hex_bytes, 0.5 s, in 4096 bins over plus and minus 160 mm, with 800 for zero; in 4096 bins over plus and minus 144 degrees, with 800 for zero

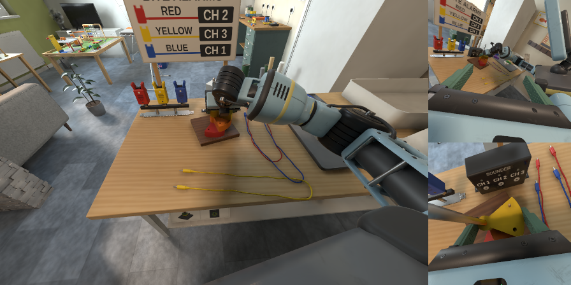R 29 323 491, -4 77 63, 100 0 5, 89. L -358 92 5, 73 7 68, 67 -23 -70, 110. Base. Head -15 46. Camera 421, 0 72 69, 100 0 0

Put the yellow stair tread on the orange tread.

7F47FD80C7FF7FB7FF064800800800800800800000800800800800800
